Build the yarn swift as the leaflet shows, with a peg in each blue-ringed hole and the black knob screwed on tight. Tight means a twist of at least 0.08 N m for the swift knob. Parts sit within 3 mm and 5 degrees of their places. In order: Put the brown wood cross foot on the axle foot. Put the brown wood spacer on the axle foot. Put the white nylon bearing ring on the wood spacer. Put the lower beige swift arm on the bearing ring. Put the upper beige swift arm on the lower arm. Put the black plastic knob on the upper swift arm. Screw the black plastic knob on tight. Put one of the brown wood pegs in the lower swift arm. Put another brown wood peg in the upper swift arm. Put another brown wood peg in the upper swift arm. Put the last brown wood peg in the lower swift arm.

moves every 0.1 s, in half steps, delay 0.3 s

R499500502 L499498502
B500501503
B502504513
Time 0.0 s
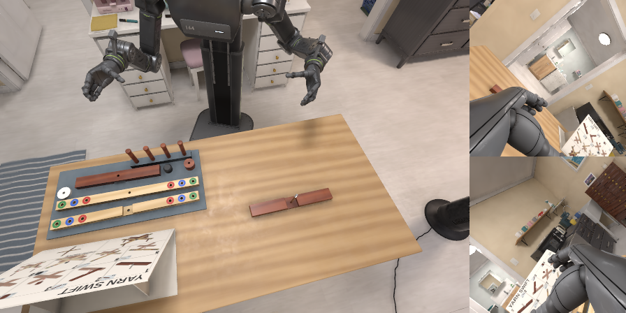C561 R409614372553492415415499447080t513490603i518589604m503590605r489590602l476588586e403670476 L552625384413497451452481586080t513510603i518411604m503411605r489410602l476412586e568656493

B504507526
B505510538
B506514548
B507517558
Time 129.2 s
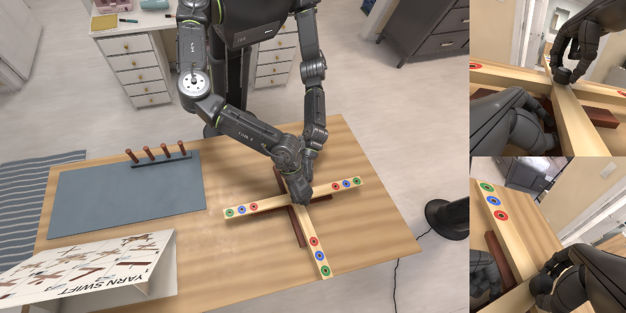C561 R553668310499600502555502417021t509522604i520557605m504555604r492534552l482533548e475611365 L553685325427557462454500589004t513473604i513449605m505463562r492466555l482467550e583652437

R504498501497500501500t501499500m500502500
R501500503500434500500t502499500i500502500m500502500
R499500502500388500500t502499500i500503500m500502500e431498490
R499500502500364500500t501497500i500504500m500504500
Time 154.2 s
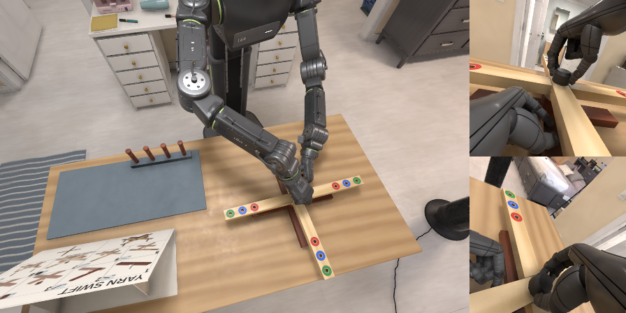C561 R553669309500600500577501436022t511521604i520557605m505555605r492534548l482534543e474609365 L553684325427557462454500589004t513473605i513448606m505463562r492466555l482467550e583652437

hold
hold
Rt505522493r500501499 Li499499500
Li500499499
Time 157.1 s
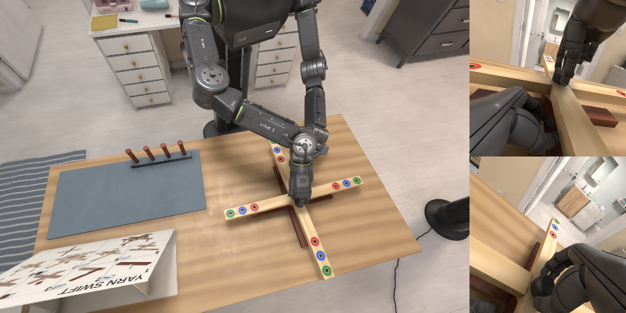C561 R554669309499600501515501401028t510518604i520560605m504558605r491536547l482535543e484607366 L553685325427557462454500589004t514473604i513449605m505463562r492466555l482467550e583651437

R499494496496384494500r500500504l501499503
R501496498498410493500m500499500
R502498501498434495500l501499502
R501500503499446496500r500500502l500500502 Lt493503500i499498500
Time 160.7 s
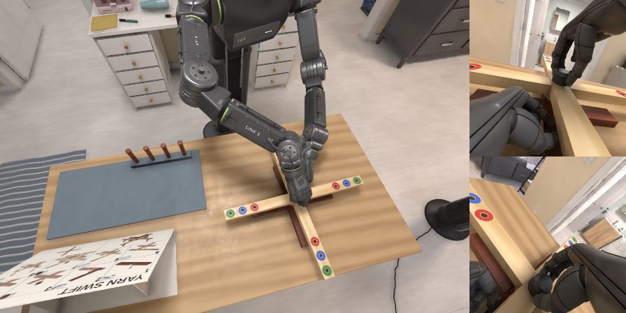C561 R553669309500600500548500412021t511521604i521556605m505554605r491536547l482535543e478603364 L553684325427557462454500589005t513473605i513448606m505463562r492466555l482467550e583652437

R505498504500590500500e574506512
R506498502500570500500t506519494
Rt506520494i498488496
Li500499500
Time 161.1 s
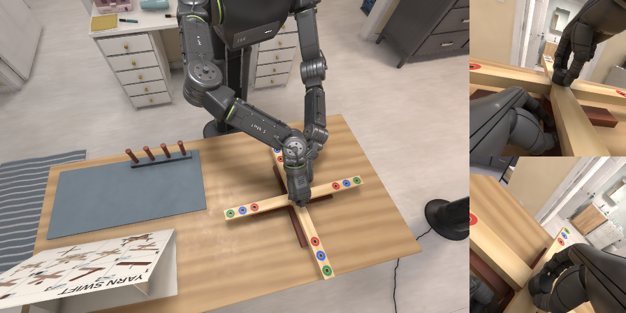C561 R553669309500600500525500403022t512521604i520557606m504554604r491536547l482535543e482603365 L553684325427557462454500589004t513473604i513448606m505463562r492466555l482467550e583652437

Rt507522493i498487496m500493498
hold
Rt507523493i498486496 Lt494503501
Rt505518495i499490497m500495498
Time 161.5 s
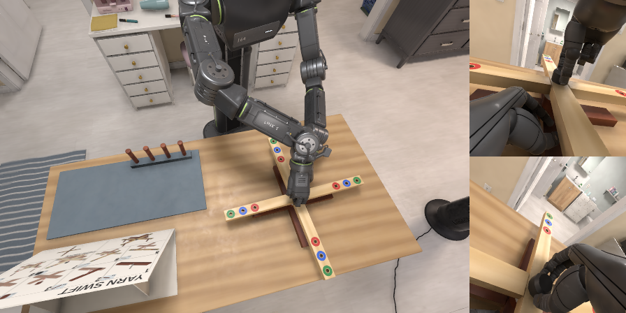C561 R553669309501600500496500400022t512521604i520557605m504554604r491536547l482535543e488604366 L553685325427557462454500589004t513472604i513449605m505463562r492466555l482467550e583651437

R506498502500502500500t501506499i500496499m500498499
R506498500t500499500i500501500m500501500
R506498500500500500500t500499500i500501500m500501500 Lt494504500
R506498502500488500500t501499500i500502500m500502500
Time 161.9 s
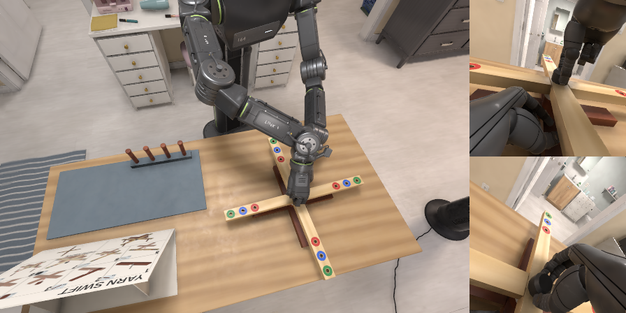C561 R553669309500600500495500400022t512521604i519557606m504554605r491536547l482535543e488604366 L553684325427557462454500589004t513472605i513448605m505463562r492466555l482467550e583651437

R504500501502450501500t502499500i500503500m500502500 Lt494504500
R501500503502408501500t502496500i500506500m500507500r500499501l500499501e438498488
R499500502500378500500t502496500m501508500l500500502
R497498501500364500500i500503500m501507500r500498505l500499503
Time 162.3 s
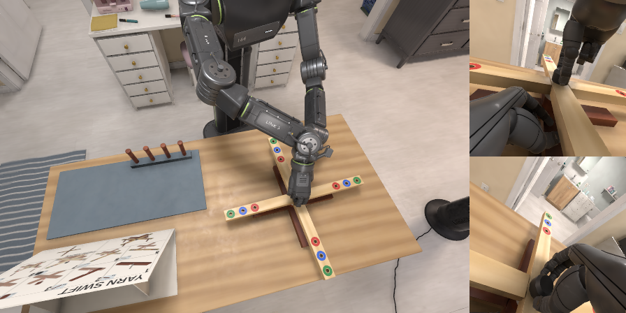C561 R554669309500600500496500400026t510518605i519558606m504556605r491536547l482535543e489604366 L553685325427557462454500589004t514473605i513448605m505463562r492466555l482467550e583651437

R496496501499366497500t501500500m501502500r500499504l501498505
R497496497497370497500t500501500
R498494495498380495500r500500502l500500502 Li500500501
R499496497498396495500l500500501
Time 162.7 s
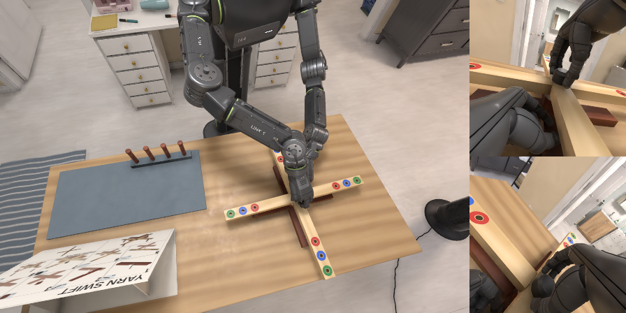C561 R554669310499600502549502413037t512514605i519564606m505564605r491535549l481535545e479604364 L553685325427557462454500589004t514473605i513448605m505463562r492466555l482467550e583652437

R500498500499410496500r500500502l500500501
R500500500499420496500 Li499500500
R501500504499434496500t500504500i501495500m500496500r500500503l501500501
Rt500505500i501494500m500495500 Li499499500
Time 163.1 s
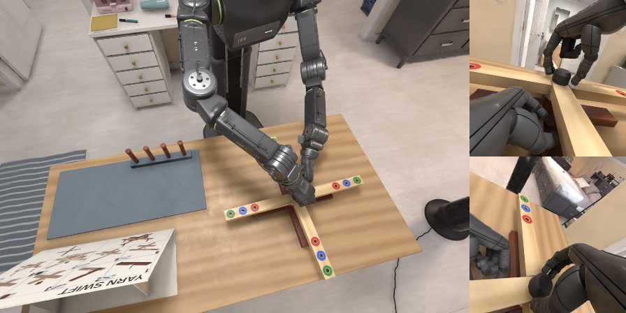C561 R554669309498600500592502462036t513515605i519564606m505564605r491534553l481533548e479610365 L553685325427557462454500589004t514473605i513449606m505463562r492466555l482467550e583652437

R501500509501488498500t500505500i500494500m500495500r500500501 Lt494504500
R498500506499522502500t500505500i500494500m500495500
R496498505499548502500t500499500m500495500e410496478
R498500506500568500500t501508498i499495499m500498499
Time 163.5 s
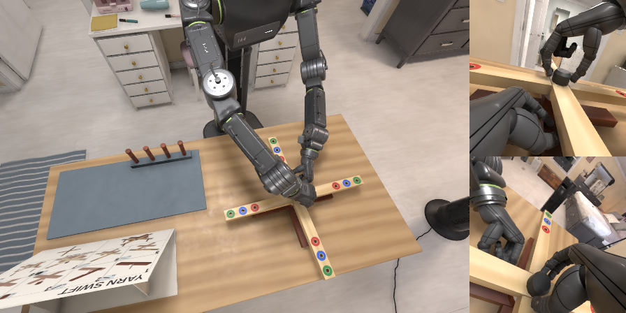C561 R554669308500600500600500498030t513518605i520560606m505561605r491534555l482533550e493613369 L553684325427557462454500589004t513473605i513449606m505463562r492466555l482467550e583652437

R497500508501582498500t502522493i498489496m500493496r500500498l500500498
R499500508501576498500t504533487i497484494m500488494
R501498509499552496500t505533486i497482493r500500498
Rt507534485i497480493m499487495r500500498l501500498 Li499499499
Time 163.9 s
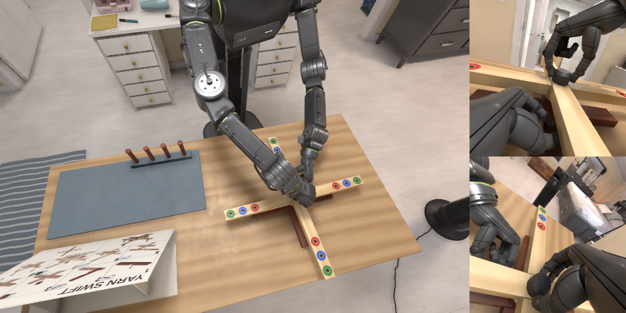C561 R554669308499600500598501480025t512518605i521557606m505555605r491534555l482533550e484612366 L553684325427557462454500589005t513473604i513449606m505463562r492466555l482467550e583652437

R502498505r500500498
Rt508531487i498481493m499488495r500500498l501500498
Rt508528489i498483494m500489496r500500498l500500498 Li500499500
Rt507525492i498485496m500491497r500500498 Lt494503501i500500501
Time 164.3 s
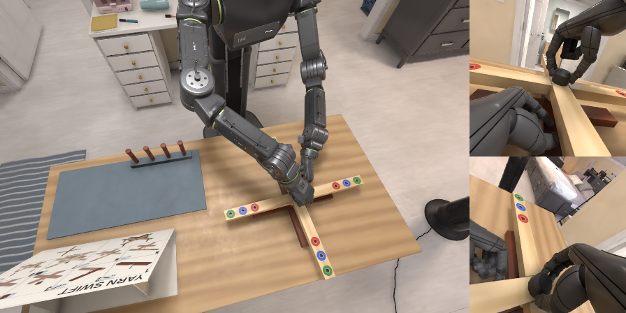C561 R553669309500600500587500450021t510522604i520557605m506554604r491534553l482533548e476608365 L553684325427557462454500589005t513473604i513449606m505463562r492466555l482467550e583651437

R503498503500514500500t507521494i498488497m500493498r500500498l500500498e507486498
R503498503500540500500t507519495m500494498r500501498
R503500503501568503500t506517495i499490497m500496498r500501498l500501498
R503500503502586501500t506515496i499491497m500497499
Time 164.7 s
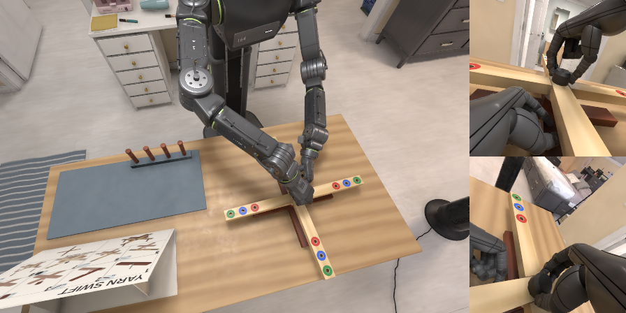C561 R553669309500600500585500448021t510521604i520557606m505554604r492534550l482533545e475608365 L553684325427557462454500589005t513473604i513448605m505463562r492466555l482467550e583651437

R503498503500580500500m500498499r500501499
R505498504498554499500t506516496i499490497m500496499l500501500 Lt494504500
R506498502t506520494i498488497m500494498r500501499
Rt507523493i498487496m500493497 Li500500499
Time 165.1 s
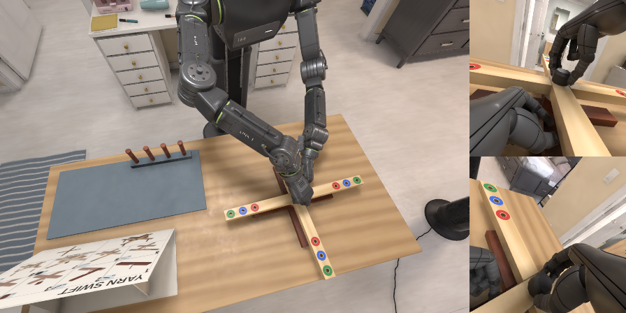C561 R553669309500600501563501422022t511521604i520557606m505554604r492535548l482534543e477603364 L553684325427557462454500589004t513473605i513448606m505463562r492466555l482467550e583651437

Rt508523493r500501499
Rt509523493
Rt509522493
R503498503500518500500 Li500500501
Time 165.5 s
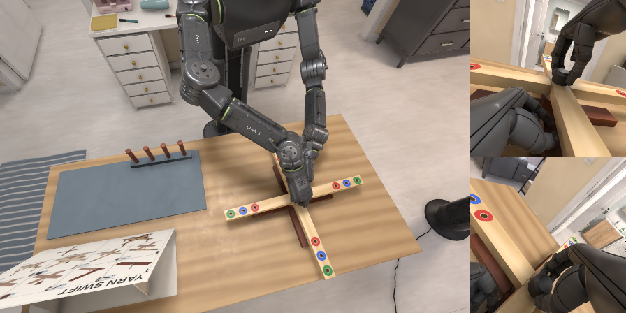C561 R553669309500600500548500413021t509521604i520556606m505554604r492536547l482535543e479602364 L553684325427557462454500589004t513473605i513449605m505463562r492466555l482467550e583651437

R503498503500546500500
R505498504500574500500t510521494m500494498e552496508
R505498504500590500500
R505498504499582502500
R506498502499556502500t511520494i498489497m500495498
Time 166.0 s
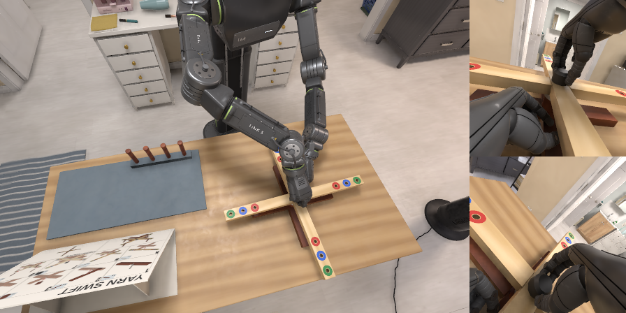C561 R553669309500600500537500407021t510521604i520556605m505554604r492536547l482535543e480602364 L553684325427557462454500589004t513473605i513449606m505463562r492466555l482467550e583651437

Rt512519495
Rt515519495 Li499500499
R503498503500506500500t515518495
hold
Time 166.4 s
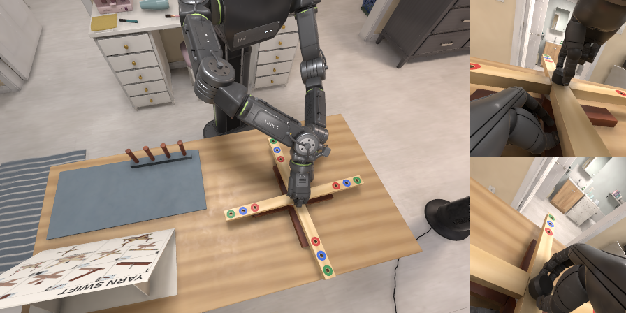C561 R553669309500600500499500400021t507521604i521556605m505555604r492536547l482535543e488602366 L553685325427557462454500589004t513473604i513449606m505463562r492466555l482467550e583651437

Lt494505500
hold
R501500503500500500500 Li500499501
hold
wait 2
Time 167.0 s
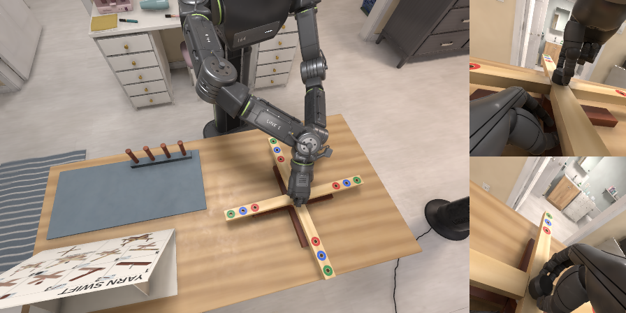C561 R553669309500600500496500400021t506521604i521555606m505555604r492536547l482535543e489602366 L553685325427557462454500589004t513473604i513449605m505463562r492466555l482467550e583651437

R501498503500500500500
Lt493504501
hold
Li499499500
Rt511512498i498492498m500495499
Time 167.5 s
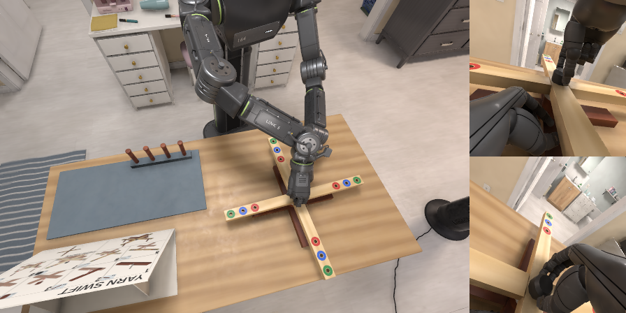C561 R553669309500600500497500400021t507521604i521556606m505555604r492536547l482535543e489602366 L553685325427557462454500589004t513473604i513449606m505463562r492466555l482467550e583651437

Rt503504500i499498500m500499500
Rt500499500i500501500m500501500
R501500503t501499500i500502500m500501500
Rt502498500i500502500m500502500
Rt502498500i500502500m500503500
Rt503494500i500507500m500507500r500500501l500500501
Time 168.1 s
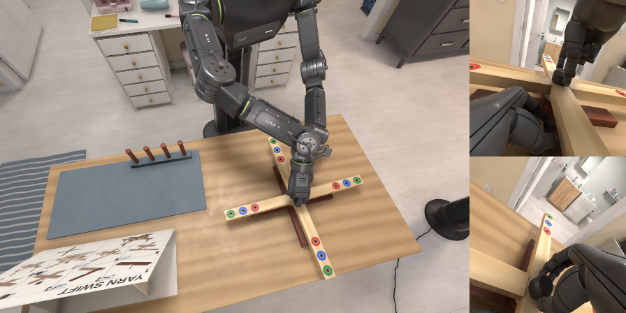C561 R553669309500600500497500400024t505520604i521557606m505556605r492536547l482535543e489602366 L553684325427557462454500589004t513473605i513449605m505463562r492466555l482467550e583651437

Rt505495500i500506499r500499503l501498502
Rt505498500r500497504l501497503
Rr500498505l500499504
R500496500t502498500i499503500m500503500l500500503 L499504504t494504500
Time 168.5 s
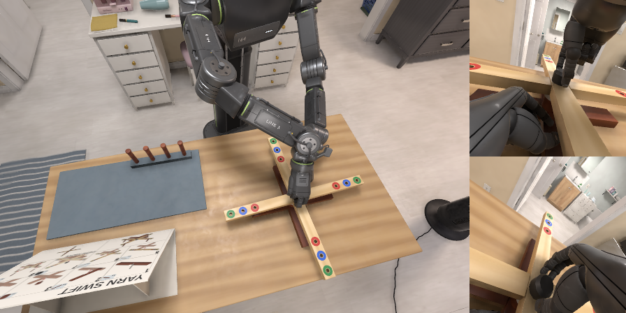C561 R553669309500600500496500400030t507517604i521560606m505560605r492536547l482535543e489602366 L553684325427557462454500589004t513473605i513449605m505463562r492466555l482467550e583651437

R500484500500504500500t501497500i499504500m500504500l500500502 L499498504
R502468501501504498500r500500502 L502492507
R501454503499502491500l500500501 L514488514
R499446504499500485500r500500502l500500501 L529486521
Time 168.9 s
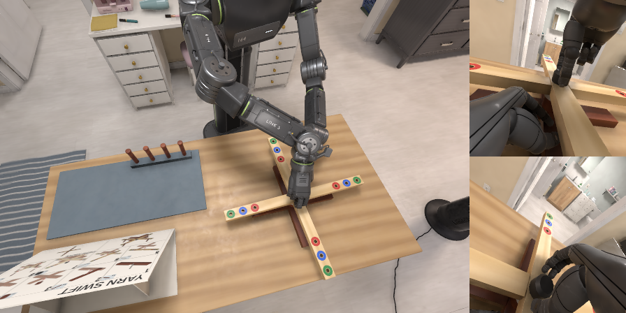C561 R553669309500600500496500400039t512513604i520565605m505565605r492534553l482533548e489602366 L553684325427557462454500589004t513473605i513449605m505463562r492466555l482467550e583651437

R496448505499500478500l500500501 L542486526
R497456503499500478500l501500501 L547488528t501499500
R497470503499500485500 L545490527t504497500
L540492525
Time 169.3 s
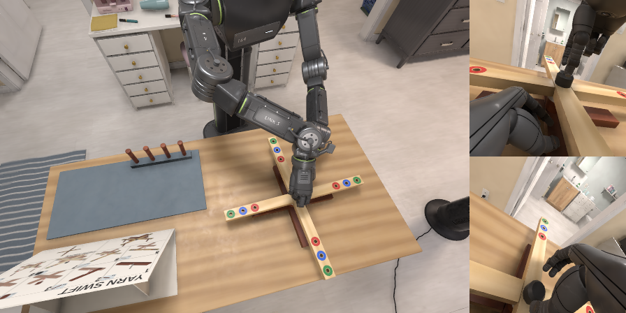C561 R554662309505600500495500400044t512511604i520568605m505568605r492534555l482533549e487599366 L556683327427558463454500589008t508476605i513448606m505463562r492466555l482467550e585652438

R499492502499500496500 L527492518t503498500
R499496502
Lt501499500
hold
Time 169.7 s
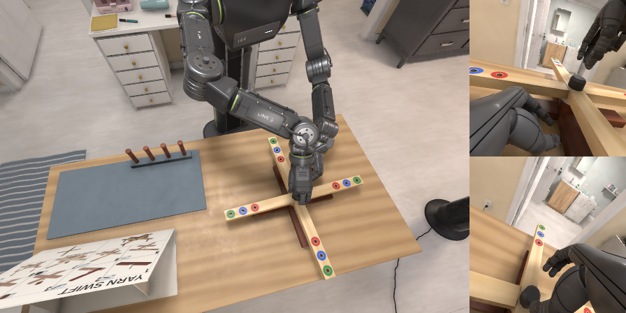C561 R554658309513599499495500400044t512511604i520568605m505568605r492534555l482533550e481597365 L563682330427558462454500589006t511474605i513448606m505463562r492466555l482467550e590654442

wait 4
R499498504
hold
hold
R499496504 L503498503
R499478504 L517494511
R501460504e502480501 L533488521
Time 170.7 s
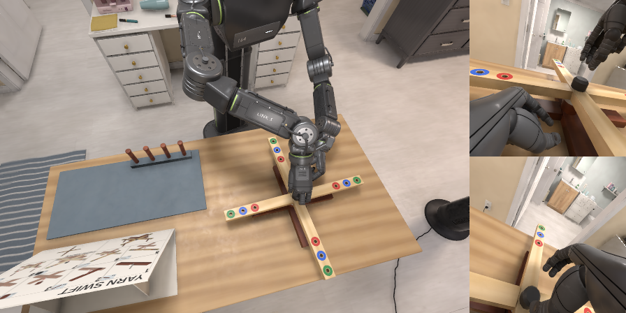C561 R554657309514599499495500400044t512511604i520568605m505568605r492534555l483533550e481597364 L564681331427558463454500589005t512473605i513448606m505463562r492466555l482467550e592654443

R501444504e502470501 L547470528
R501442504 L554452532
R501456503 L545418527
R499474502 L531388520
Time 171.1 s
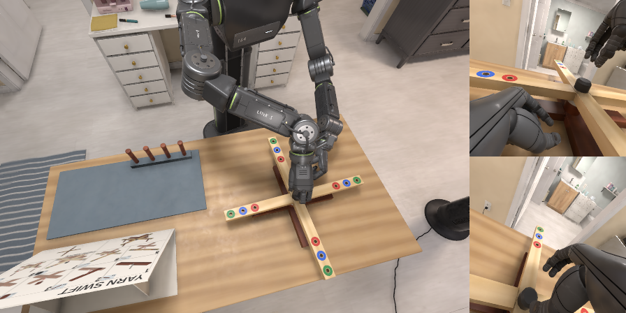C561 R554654309514599499495500400044t512511604i520568605m505568605r492534555l483533550e480595364 L567681332427558463454500589005t512473605i513448606m505463562r492466555l482467550e593654445

L512362509
L496348501e529456472
L479352492e519452460
L472366488
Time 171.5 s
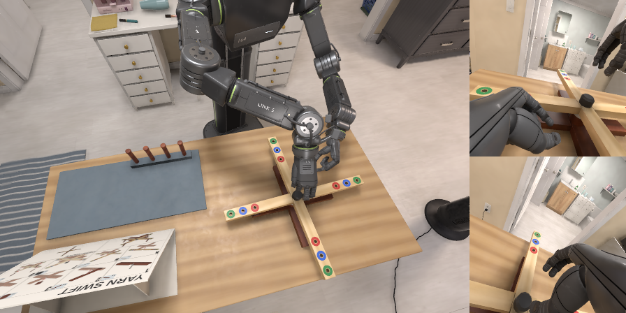C561 R554648309514599499495500400044t512511604i520568605m505568605r492534555l483533550e480591365 L574668336427558462454500589005t512473605i513448606m505463562r492466555l482467550e600653448

L471394487
L472420490
L481452493
L490474498
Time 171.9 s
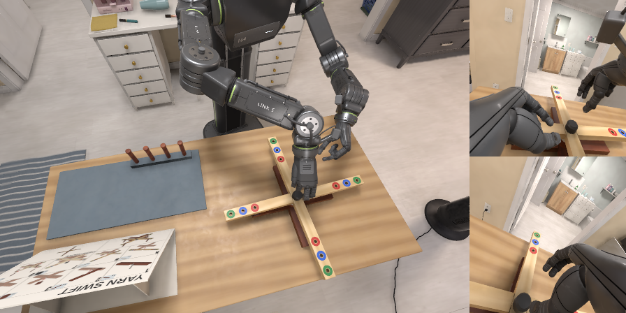C561 R554648309514599499495500400044t512511604i520568605m505568605r492534555l483533550e480591365 L571646335427558462454500589005t512473605i513448606m505463562r492466555l482467550e604647444

hold
hold
hold
hold
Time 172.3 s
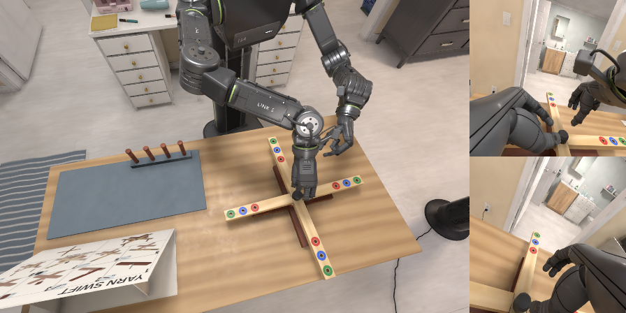C561 R554648309514599499495500400044t512511604i520568605m505568605r492534555l483533550e480591365 L569638333427558463454500589005t512473605i513448606m505463562r492466555l482467550e603643440

B500500498
B500499491
B500498481
B500497470
B499496461
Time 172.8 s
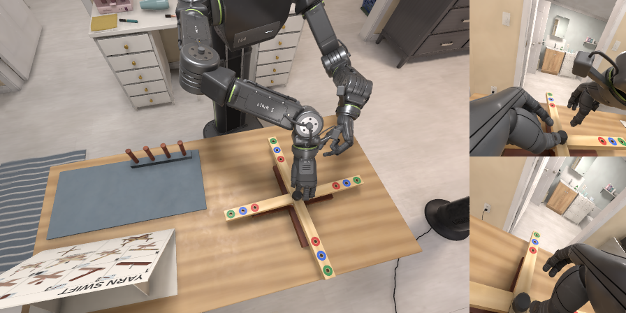C561 R553648309514599499494500400044t512511604i520568605m505568605r492534555l483533550e479591365 L568638333427557463454500589005t512473605i513448606m505463562r492466555l482467550e603643439

B499494452
B499493444
B499493437
B499493431
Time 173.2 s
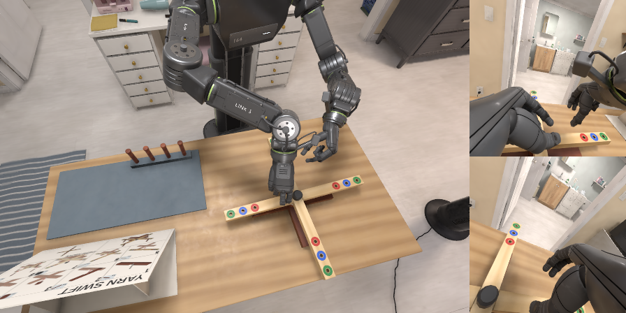C561 R535648305514599498485500401044t512511604i520568605m505568605r492534555l483533550e469591367 L552638328424557470463500593005t512473605i513448606m505463562r492466555l482467550e598643431

B499492426
B499492422
B499491420
L499498504 B499491419
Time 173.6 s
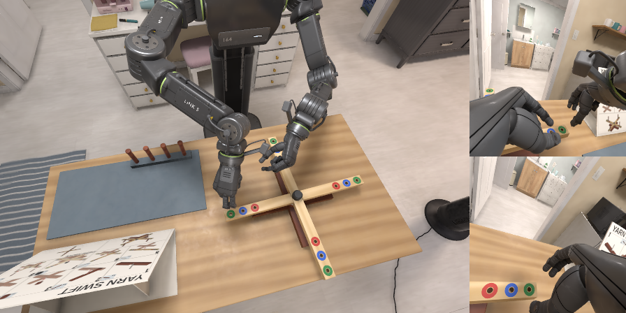C561 R497648303513599495466500406044t512511604i520568605m505568605r492534555l483533550e446591376 L518638321419557486482500598005t512473605i513448606m505463562r492466555l482467550e585643415

B498491420
B498491422
B499492425
B499493429
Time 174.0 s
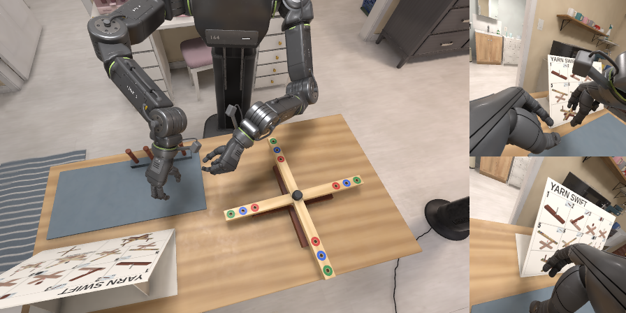C561 R451648310512599492444500417044t512511604i520568605m505568605r492534555l483533550e419591393 L476638323418558505506500600005t512473605i513448606m505463562r492466555l482467550e564643398

B499493434
B499493441
B499494449
B499495458
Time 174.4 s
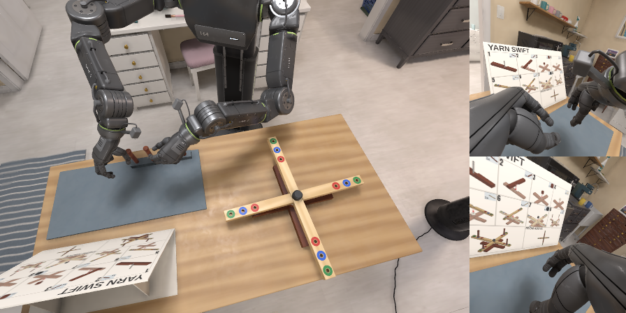C561 R412648326510599490427500431044t512511604i520568605m505568605r492534555l483533550e398591414 L439638333422558523528500596005t512473605i513448606m505463562r492466555l482467550e540643387

B500497467
B500498477
B500499488
hold
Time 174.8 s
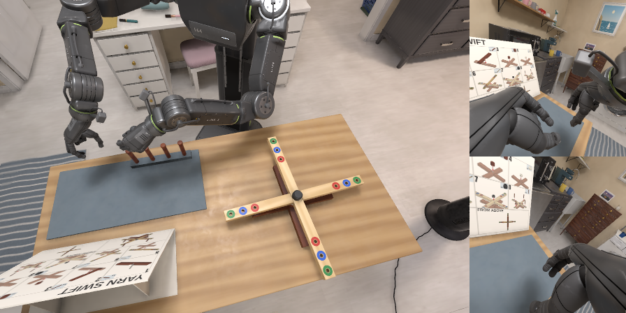C561 R390648340508599488419500441044t512511604i520568605m505568605r492534555l483533550e387591432 L418638343425558533540500591005t512473605i513448606m505463562r492466555l482467550e523643382

hold
hold
hold
hold
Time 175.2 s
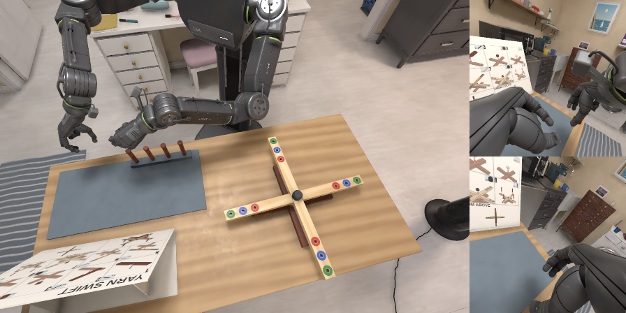C561 R383648345508599488416500445044t512511604i520568605m505568605r492534555l483533550e384591437 L412638347427558537545500590005t512473605i513448606m505463562r492466555l482467550e518643381

R498500506495500496500 L515502505500496500500t501504500i500496500
R495500509488498491500 L531506507500494500500t501509500i500491500
R488500517478498485500 L561512514500488500500t500508500
R481500523471496481500 L587518517500484500500
R476502530462496476500 L614528525500478500500
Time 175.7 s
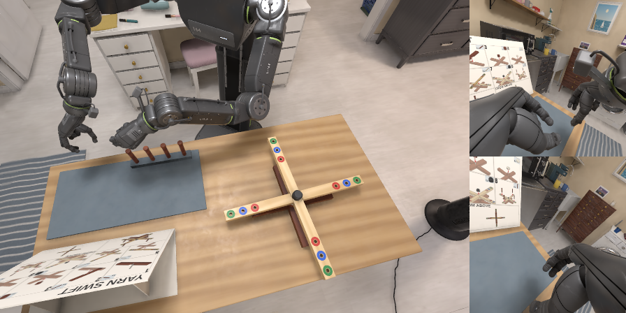C561 R383648345509599487416500445044t512511604i520568605m505568605r492534555l483533550e384591437 L413638347426557536544500590007t513475605i513446605m505463562r492466555l482467550e518643382

R471504532457494472500 L637534528500474500500
R468504535454494468500 L648538531500472500500
R468504535455494466500 L653542530500470500500
R468506535455494466500 L648556531501472498500
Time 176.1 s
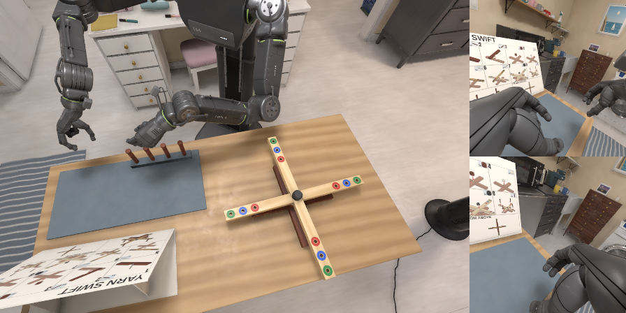C561 R381648347519594472418500443044t512511604i520568605m505568605r492534555l483533550e378594445 L426641349423557528535500594017t513481605i513439606m505463562r492466555l482467550e529649385

R468506535455494466500e470538576 L638572529501474498500
R469506531457494467500 L616584527501476498500e609518587
R473506528462496471500 L587588523498480499500
R479506522468496476500 L549578518498486499500
